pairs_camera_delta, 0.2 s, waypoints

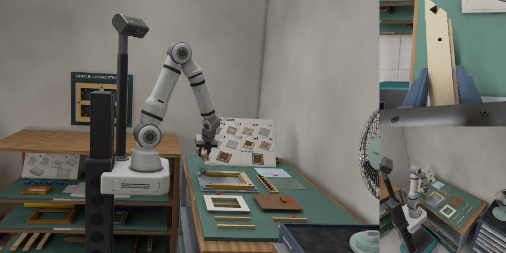R 74 144 1905, -14 72 68, 99 4 17, 35. Base. Camera 567, 5 -99 -16

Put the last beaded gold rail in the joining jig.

position x=+10 y=+10 z=-65 rotation rx=+0.0 ry=-0.5 rz=-0.1 grip=-14 | base forward=+0 left=+0 turn_left=+0.0
